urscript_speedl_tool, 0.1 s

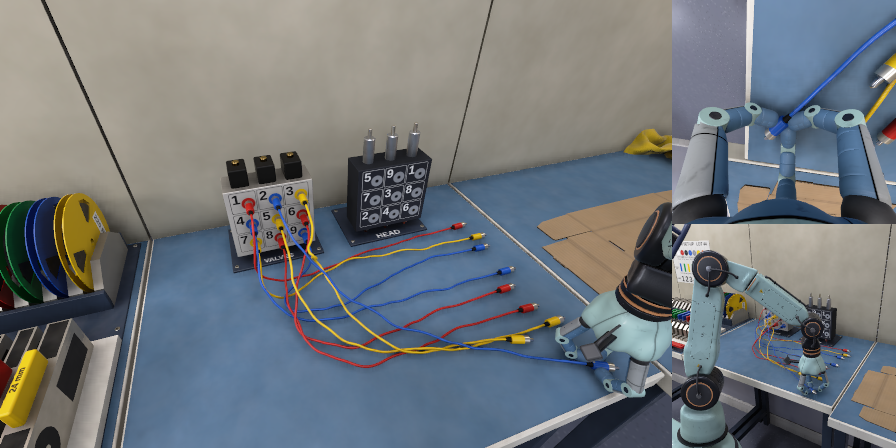R 397 489 268, 5 100 -1, -1 1 100, 8, tips 0 -15 131, 9 8 130, -4 8 129. Base. Head -18 38. Camera 488, 0 62 79, 100 0 0

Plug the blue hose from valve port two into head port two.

speedl(in_tool([0.007, 0.001, -0.058, 0.00, 0.00, 0.00]), a=5)
rq_move(255)
set_thumb([0.000, -0.021, 0.026])
set_index([0.030, 0.020, 0.043])
set_middle([-0.029, 0.020, 0.044])
set_base([0.000, 0.000, 0.00])
set_head([0.00, 0.00])
